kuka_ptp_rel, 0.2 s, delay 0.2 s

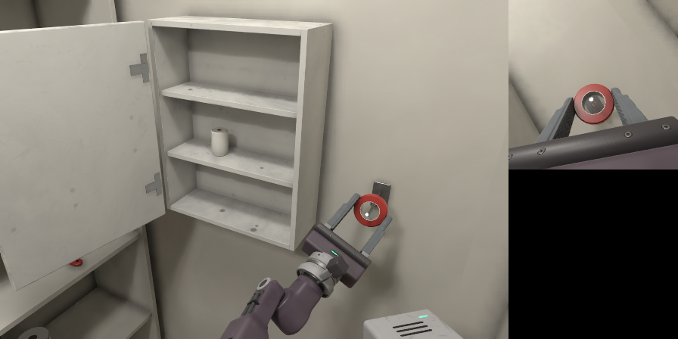R joints -51 -51 -56 120 6 -25 -28, 447 -300 119, 91 -24 34, -10 -92 -37, 60. Camera -221 -417 515, 79 44 -43, 49 -87 1

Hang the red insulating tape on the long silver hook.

PTP_REL {A1 -1.87, A2 -1.24, A3 -0.89, A4 0.90, A5 -1.10, A6 -2.02, A7 -0.57}
GRIP(50.8)
